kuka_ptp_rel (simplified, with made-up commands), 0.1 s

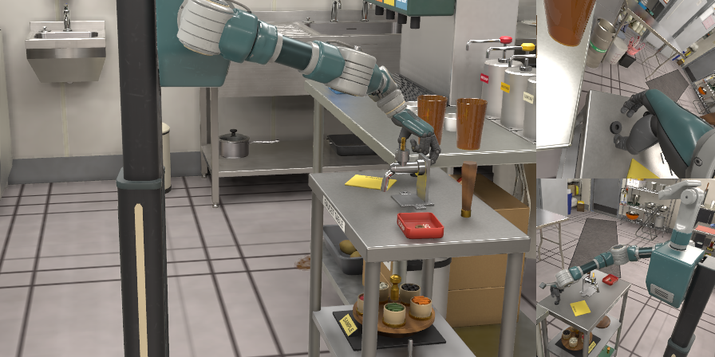R joints 71 -13 -99 55 -141 80 -80, 589 199 41, 0 0 -100, 94 -34 0, 43, tips 15 18 124, 24 76 126, 6 76 125, -10 40 66, -21 39 60. Torso joints 780. Base. Camera 115 -1923 652, 4 95 -30, 100 -4 1

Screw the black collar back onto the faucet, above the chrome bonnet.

PTP_REL {A1 -0.61, A2 -0.20, A3 -0.48, A4 -0.62, A5 -0.30, A6 -0.63, A7 0.25}
GRIP(43.0)
